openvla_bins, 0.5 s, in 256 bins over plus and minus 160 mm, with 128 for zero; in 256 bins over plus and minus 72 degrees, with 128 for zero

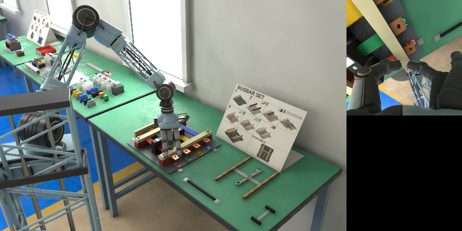R -17 151 1718, 6 95 30, 13 29 -95, 13, tips 0 -19 158, 30 117 162, 0 17 160, -30 117 163. Base. Camera 1066, -4 -87 -49

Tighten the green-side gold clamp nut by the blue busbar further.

154 115 146 126 73 96 22 128 128 128 128 130 127 128 128 128 128 130 127 128 128 128
